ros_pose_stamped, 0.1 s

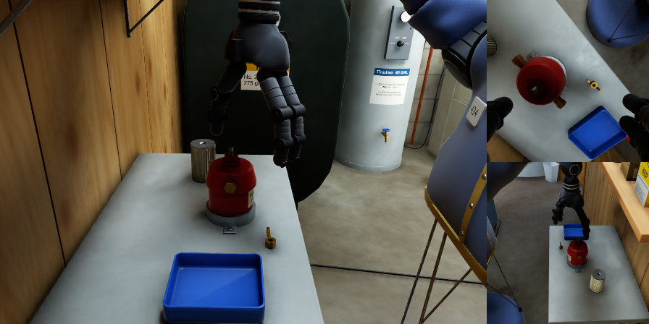R 548 48 175, 4 4 -100, -76 65 -1, 138, tips 0 -82 177, 15 79 179, -15 79 179. Camera 511 631 389, 7 -91 -41, -100 -9 2
pose: {position: {x: 0.5480, y: 0.0484, z: 0.1752}, orientation: {x: -0.420, y: 0.907, z: 0.008, w: 0.027}}
gripper: {position: 0.1383}
thumb: {thumb_x: 0.0000, thumb_y: -0.0816, thumb_z: 0.1769}
index: {index_x: 0.0152, index_y: 0.0790, index_z: 0.1785}
middle: {middle_x: -0.0152, middle_y: 0.0794, middle_z: 0.1785}

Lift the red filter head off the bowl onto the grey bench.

pose: {position: {x: 0.5630, y: 0.0309, z: 0.1738}, orientation: {x: -0.263, y: 0.964, z: 0.004, w: 0.028}}
gripper: {position: 0.1386}
thumb: {thumb_x: 0.0000, thumb_y: -0.0815, thumb_z: 0.1765}
index: {index_x: 0.0152, index_y: 0.0794, index_z: 0.1784}
middle: {middle_x: -0.0152, middle_y: 0.0798, middle_z: 0.1785}
